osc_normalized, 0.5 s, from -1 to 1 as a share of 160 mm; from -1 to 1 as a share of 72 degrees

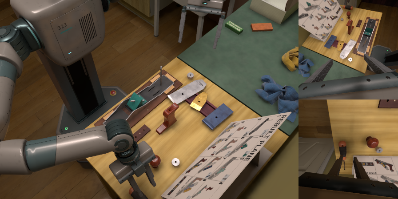R 710 -202 80, 37 -2 -93, 13 99 3, 42. L 469 324 195, 25 -43 -86, -87 -50 0, 128. Base. Camera 906 -346 959, -41 37 -83, 70 71 -3

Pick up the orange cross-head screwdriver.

[0.131, -0.113, -0.147, -0.013, -0.021, 0.083, 0.16, 0.001, -0.002, 0.001, 0.000, 0.000, 0.000, -1.00, 0.000, 0.000, 0.000]
